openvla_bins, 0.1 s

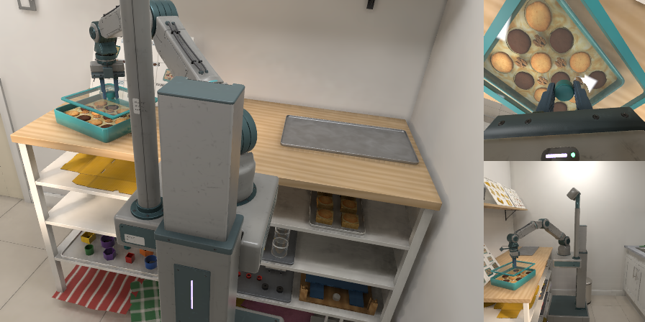R -478 -240 1383, -6 86 50, 94 -12 32, 31. Base. Camera 630, 6 -86 -50

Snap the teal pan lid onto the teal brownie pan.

123 132 130 128 128 128 2 128 128 128
